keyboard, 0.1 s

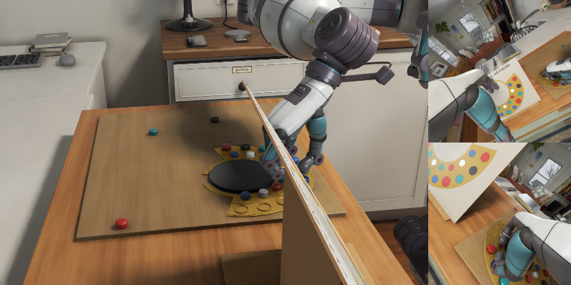R 126 438 792, 0 100 0, -89 0 -46, 12, tips 23 34 133, 26 77 136, 9 56 80. L 284 158 524, 0 100 0, 99 0 13, 119, tips 21 14 152, 30 -130 154, 6 -130 154. Base. Camera 479, -1 43 90, 100 2 0

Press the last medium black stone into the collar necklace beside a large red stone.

R> a8 w21 z9 middle 0 0 1
